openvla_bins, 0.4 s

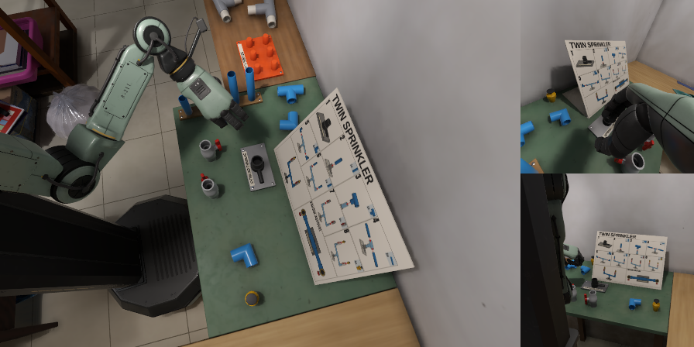R -73 -171 760, 30 15 94, 57 76 -30, 43, tips 20 25 149, 31 87 150, 8 87 149, -13 49 80. Base. Camera 821, -2 -35 -94

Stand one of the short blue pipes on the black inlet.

88 85 172 123 113 95 95 128 128 128 128 128 128 128 128 128 128 128 128 128 128 128
